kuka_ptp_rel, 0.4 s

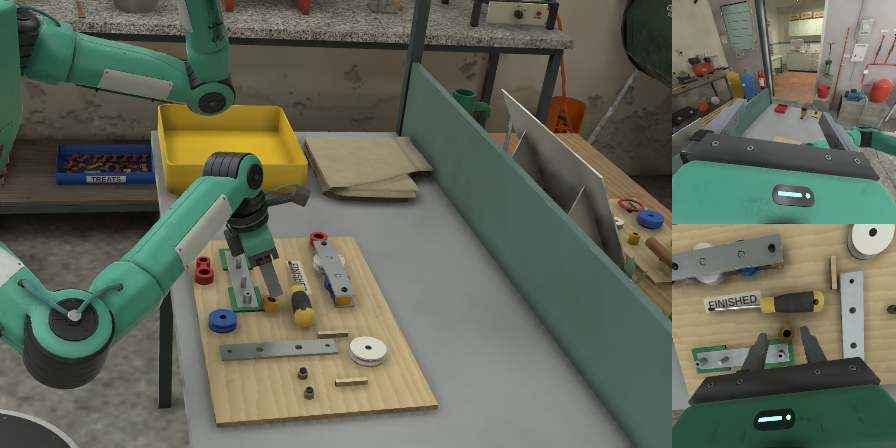R joints 65 16 -69 97 -129 91 48, 621 25 906, 32 14 -94, 39 -92 0, 48. L joints 68 33 -13 127 -112 77 11, 522 144 1378, 68 -73 -7, -73 -65 -22, 110. Torso joints 614. Camera 788 -1147 1665, -5 88 -48, 99 12 11

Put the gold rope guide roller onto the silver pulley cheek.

R: PTP_REL {A1 0.13, A2 -0.25, A3 0.12, A4 -0.66, A5 0.01, A6 0.09, A7 0.30}
